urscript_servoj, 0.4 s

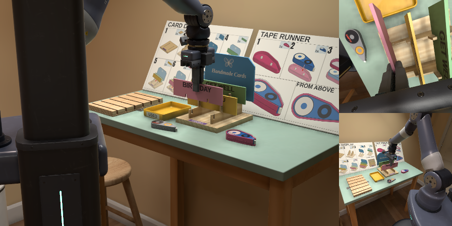R joints 60 43 81 0 55 84, 301 -424 121, 0 0 -100, 58 -81 0, 4. Torso joints 541. Base. Camera -1267 -36 514, 94 -18 -28, -19 -98 -1
servoj([1.0559, 0.7575, 1.4192, 0.0059, 0.9655, 1.4611])
rq_move(245)
set_torso([0.541])
set_base([0.000, 0.000, 0.0000])

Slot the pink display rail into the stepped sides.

servoj([1.0943, 0.7928, 1.4106, 0.0034, 0.9402, 1.4237])
rq_move(255)
set_base([0.000, 0.000, -0.0002])
